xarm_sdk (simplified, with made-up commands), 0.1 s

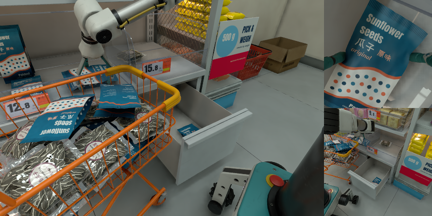R 827 -71 445, 38 -15 -91, -85 33 -41, 118, tips 0 -66 200, 55 34 200, -56 34 199. Base. Camera 175 374 835, 45 -68 -58, -81 -58 5
arm.set_servo_cartesian([827.4, -71.5, 445.3, -156.1, -0.2, -111.1])
arm.set_gripper_position(574)
arm.move_thumb(0.0, -66.0, 199.6)
arm.move_index(55.3, 33.5, 199.7)
arm.move_middle(-56.1, 34.0, 199.4)
base.move(0.0, 0.0, 0.0)

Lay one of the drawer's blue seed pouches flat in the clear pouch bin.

arm.set_servo_cartesian([830.8, -72.2, 447.7, -156.2, 0.0, -111.1])
arm.set_gripper_position(697)
arm.move_thumb(0.0, -79.2, 199.6)
arm.move_index(69.1, 39.5, 199.7)
arm.move_middle(-68.9, 39.5, 199.4)
